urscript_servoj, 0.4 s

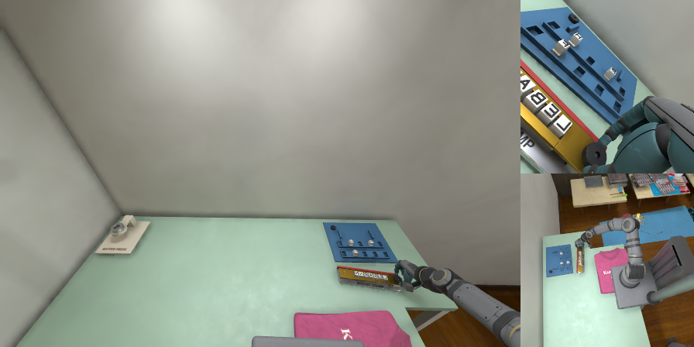R joints 99 62 51 100 -35 17 -35, 385 -352 846, 0 0 -100, 99 -12 0, 16, tips 12 18 105, 13 55 105, 6 38 58. Torso joints 587. Base. Camera 27 160 1576, 81 3 -58, 3 -100 0
servoj([1.7243, 1.0749, 0.8971, 1.7445, -0.6150, 0.2920, -0.6148])
rq_move(206)
set_thumb([0.012, 0.018, 0.105])
set_index([0.013, 0.055, 0.105])
set_middle([0.006, 0.038, 0.058])
set_torso([0.587])
set_base([0.000, 0.000, 0.0000])

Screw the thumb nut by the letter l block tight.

servoj([1.7234, 1.0735, 0.8960, 1.7450, -0.6148, 0.2908, -0.6134])
rq_move(213)
set_thumb([-0.001, 0.021, 0.105])
set_index([0.027, 0.052, 0.105])
